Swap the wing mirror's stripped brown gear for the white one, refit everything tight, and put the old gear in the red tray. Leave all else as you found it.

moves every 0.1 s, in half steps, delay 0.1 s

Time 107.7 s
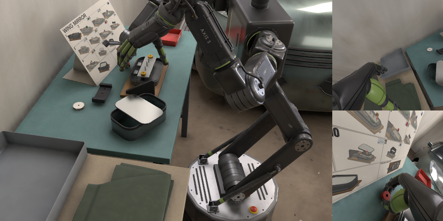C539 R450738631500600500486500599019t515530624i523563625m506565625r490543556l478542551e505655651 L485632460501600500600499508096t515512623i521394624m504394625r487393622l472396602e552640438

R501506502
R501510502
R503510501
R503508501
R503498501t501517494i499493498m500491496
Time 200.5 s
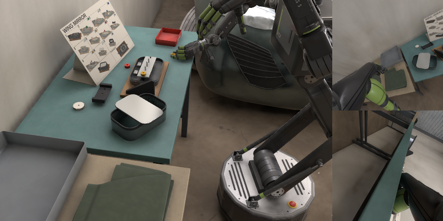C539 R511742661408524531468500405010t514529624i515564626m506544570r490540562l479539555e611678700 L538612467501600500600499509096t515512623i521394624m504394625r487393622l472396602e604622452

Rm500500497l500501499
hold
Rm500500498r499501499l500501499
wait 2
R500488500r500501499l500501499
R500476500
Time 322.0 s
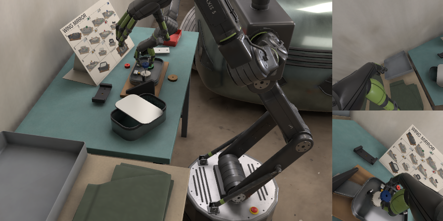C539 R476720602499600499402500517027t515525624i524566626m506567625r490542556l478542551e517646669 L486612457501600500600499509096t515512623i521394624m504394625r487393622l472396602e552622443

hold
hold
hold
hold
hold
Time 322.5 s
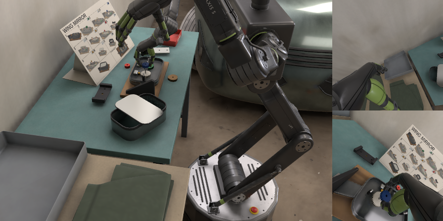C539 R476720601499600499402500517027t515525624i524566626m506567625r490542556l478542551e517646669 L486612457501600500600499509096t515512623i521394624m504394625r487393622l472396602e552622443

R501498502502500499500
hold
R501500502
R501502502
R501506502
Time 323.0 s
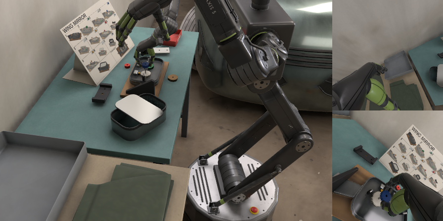C539 R476720602500600500402500517027t515525624i524566626m506567625r490542556l478542551e517646669 L486612457501600500600499509096t515512623i521394624m504394625r487393622l472396602e552622443

R501510502
R503510501
R503508501
R501508502
R501508502
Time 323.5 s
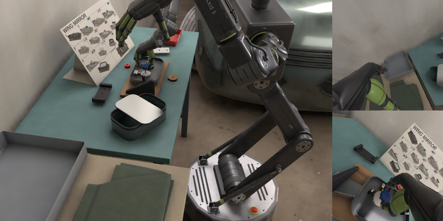C539 R475723601500600500402500517027t515525624i524566626m506567625r490542556l478542551e516648668 L486612457501600500600499509096t515512623i521394624m504394625r487393622l472396602e552622443

R503508501
R503508501
R502508504
R502508504
R503508501
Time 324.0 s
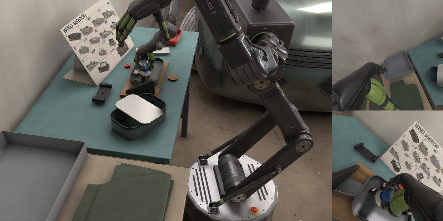C539 R475725601500600500401500517027t515525624i524566626m506567625r490542556l478542551e516649668 L486612457501600500600499509096t515512623i521394624m504394625r487393622l472396602e552622443

R503508501
R502508504
R502508504
R503508501
R503508501
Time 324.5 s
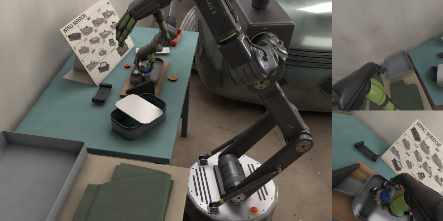C539 R475728602500600500402500517027t515525624i524566626m506567625r490542556l478542551e515651668 L486612457501600500600499509096t515512623i521394624m504394625r487393622l472396602e552622443

R502508504
R502508504
R503508501
R503498501
hold
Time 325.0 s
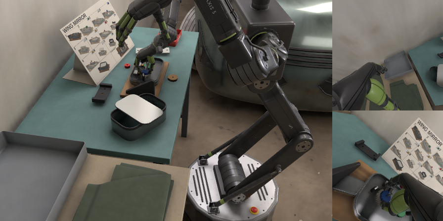C539 R475730601499600500402499517027t515525624i524566626m506567625r490542556l478542551e515652667 L486612457501600500600499509096t515512623i521394624m504394625r487393622l472396602e552622443

hold
hold
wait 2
Rt502519495i499490497m500491497r500501500
Rt501507499i500496499m500497499
R503498503502500499500t500499500i500501500m500501500r500499500
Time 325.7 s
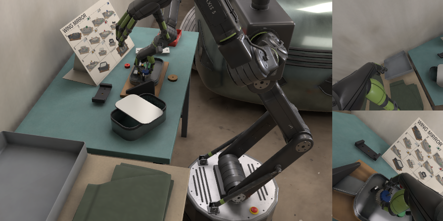C539 R475730601500600500402500517027t515525624i524566626m506567625r490542556l478542551e515652667 L486612457501600500600499509096t515512623i521394624m504394625r487393622l472396602e552622443

Rt500497500i499503500m500503500r500499500
Rt500495500i499505500m500505500
R501498502t500490500i499512500m500510500r500498502l500499501
Rt500493500i500511499m500508500r500499506l501498506
Rt500496500i500506500m500504500r500499505l500499504
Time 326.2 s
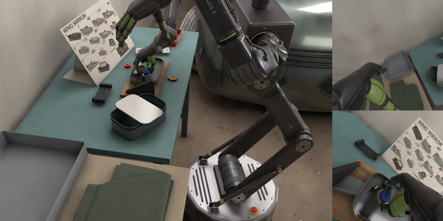C539 R476730602500600501402500517044t515517625i523575626m506576625r490540557l478541551e515651667 L486612457501600500600499509096t515512623i521394624m504394625r487393622l472396602e552622443

Rl500499503
Rt500501500i500499500r500501504l500500502
hold
hold
R503480501t500499500i500501500m500502500r500500502l501500502
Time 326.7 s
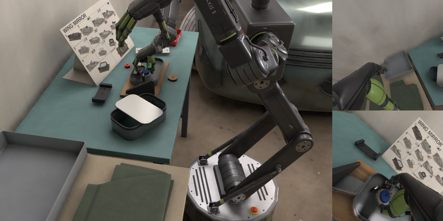C539 R475730602500600501402500517047t515516625i523578625m506578625r490541564l478540557e515651667 L486612457501600500600499509096t515512623i521394624m504394625r487393622l472396602e552622443

R503458501
R501440502r500499501
R502434504500502500500l500500501
R503440521500514500500
R505452546500526500500t500494500i500506500m500505500l500499501
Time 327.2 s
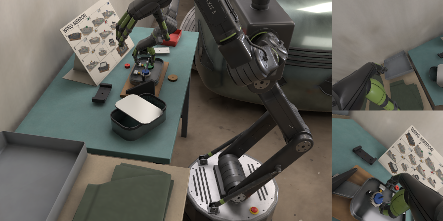C539 R476717602500600501402500519049t515515625i523579625m506580625r490540566l479540559e517646669 L486612457501600500600499509096t515512623i521394624m504394625r487393622l472396602e552622443

R507474576500544500500t500491500i500508500m500508500
R511490600500558500500
R513498613500564500500t500496500e540502537
R511498615501566502500
R511498615503568501500
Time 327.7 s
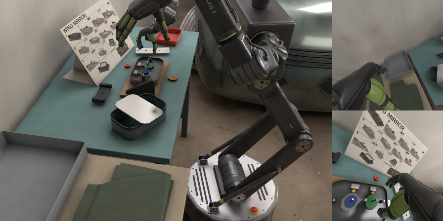C539 R478712626500600500422500562066t515506625i523587625m506587625r490540566l478539560e526644678 L486611458501600500600499509096t515512623i521394624m504394625r487393622l472396602e552622443

R511500615502568499500
R511498613502566499500
R511500609502564499500
R511506598500558500500
R509516584501550502500
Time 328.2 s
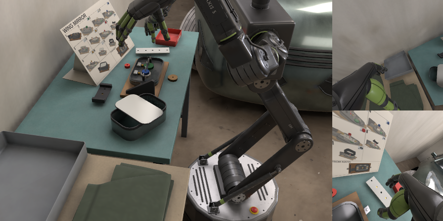C539 R480712656500600500472500596066t515506625i523587625m506587625r490540566l478539560e538647686 L486612458501600500600499509096t515512623i521394624m504394625r487393622l472396602e552622443

R506534558503536501500
R505550535502520499500
R505556515502510499500
R504552505
R503538501e488504492 Le501500502
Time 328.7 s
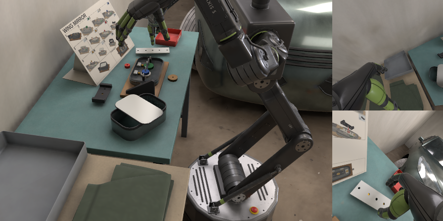C539 R482724668501600500496500600066t515506625i523587625m506587625r490540566l478539560e540651687 L486612458501600500600499509096t515512623i521394624m504394625r487393622l472396602e552622443

R502524499
R502510499
R502504499
R500502500
hold
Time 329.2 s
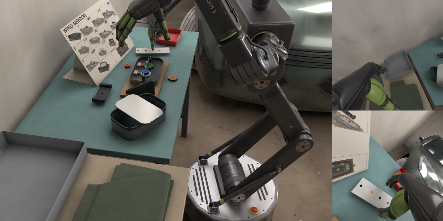C539 R482729668500600501496499600066t515506625i523587625m506587625r490540566l478539560e538652686 L486611458501600500600499509096t515512623i521394624m504394625r487393622l472396602e552622443

hold
hold
hold
R504512498
R503526497501498502500t500506500i500497500m500497500r500500499l500500499
R501530497t500501500i501500500m500499500r500500501l501500500
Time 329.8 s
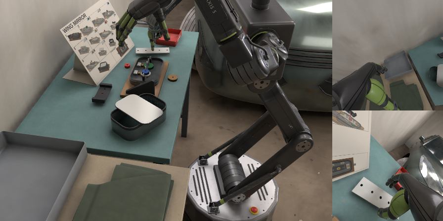C539 R482732667500600501496499600066t515506625i523587625m506587625r490540566l478539560e537652686 L486612458501600500600499509096t515512623i521394624m504394625r487393622l472396602e552622443

R501528497t500509500i500496500m500496500r500500499l501501499
R502522499t500499500i501500500m500499500r500500501l500500501
R502514499t500504500i500495500m500495500
R502508499t500503500i500495500m500495500
Rm500495500
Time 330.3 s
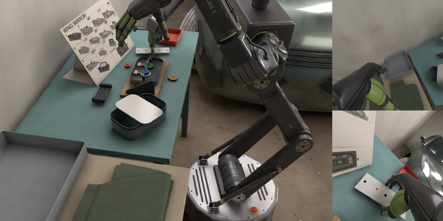C539 R481738667500600501495499600056t515512625i524583625m506583625r490540566l478539560e535655685 L486612458501600500600499509096t515512623i521394624m504394625r487393622l472396602e552622443

R502500499t500499500i500499500m500499500
Rt500507499i500497500m500497499r500500498l501500499
Rt501516497i499493499m500493498r500500497l501500497
Rt501522496i499489499m500490498
Rr500500497l501500497
Rt501522497i499488499m500488498r500500497l501501497
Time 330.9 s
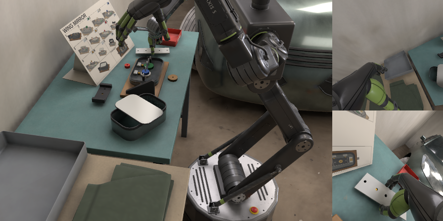C539 R481739667500600501495499600051t515514624i524580625m506580625r490540564l479539557e535655684 L486612458501600500600499509096t515512623i521394624m504394625r487393622l472396602e553622443

Rr500500497
Rt502522496r500500497l500500498
R503496501r500500497l500500498
R503478501
R502458499
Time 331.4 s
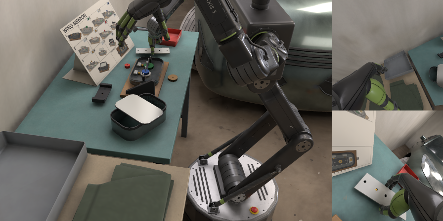C539 R482738667500600501495499600051t515514624i524580626m506580625r490540559l479539554e535655685 L486612458501600500600499509096t515512623i521394624m504394625r487393622l472396602e552622443

R502440499r500501498l500501498
R503430501
R501426497500498500500
R500428491500494500500t501522496r499501499l500501499
R499436474500482500500
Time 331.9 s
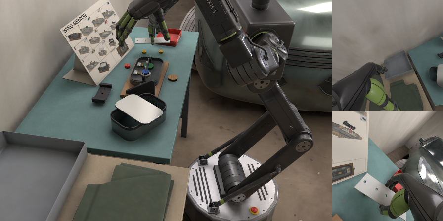C539 R482721667499600501494499600051t515514624i524580626m506580625r490541557l479541551e539651687 L486611458501600500600499509096t515512623i521394624m504394625r487393622l472396602e553622443

R498448451500466500500e496480495
R496468421500446500500r500502499l500501500e484482489
R494488398500430500500e476488486
R494498387500422500500e470492482
R495498384500420500500e466492478
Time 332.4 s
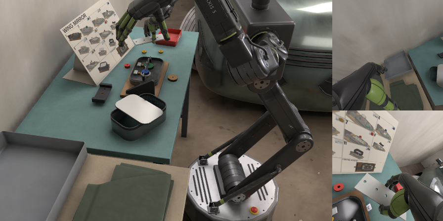C539 R480712647499600501450498587051t515514624i524580626m506580625r490543556l478542551e538647686 L486612458501600500600499509096t515512623i521394624m504394625r487393622l472396602e552622443

R496498388498422501500e471492480
R494498393498426501500
R495498404498434501500
R496498417498442501500
R497510438498456501500
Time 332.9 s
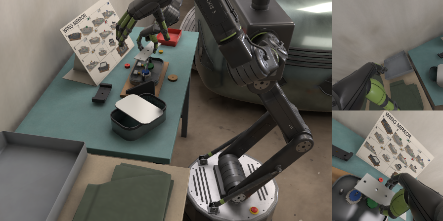C539 R478712619498600501407498536051t515514624i524580626m506580625r490543556l478542551e529645680 L486611457501600500600499509096t515512623i521394624m504394625r487393622l472396602e552622443

R498520457498468501500
R501524478497484499500
R501522493498494501500
R500514500
R501506502
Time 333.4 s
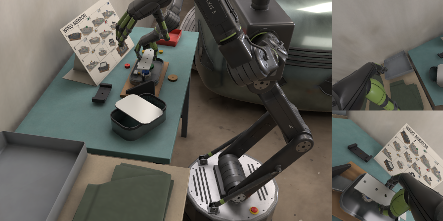C539 R477718610498600500401498516051t515514624i524580626m506580625r490543556l478542551e525647677 L486612457501600500600499509096t515512623i521394624m504394625r487393622l472396602e552622443

hold
hold
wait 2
R499498503499502498500
hold
R500502500
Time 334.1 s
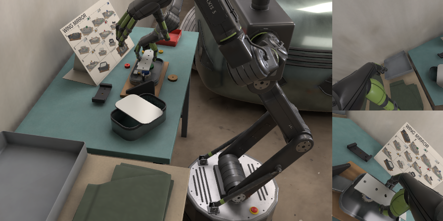C539 R477718611499600500402499518051t515514624i524580626m506580625r490543556l478542551e525647677 L486612457501600500600499509096t515512623i521394624m504394625r487393622l472396602e552622443

R502504499
R503506501
R501504502
R501504502
R503504501
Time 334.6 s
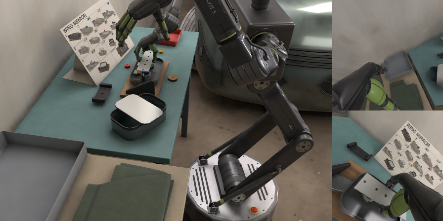C539 R477720610499600500402499518051t515514624i524580626m506580625r490543556l478542551e524648677 L486612457501600500600499509096t515512623i521394624m504394625r487393622l472396602e552622443

R503504501
R503504501
R503506501
R503506501
R501504502
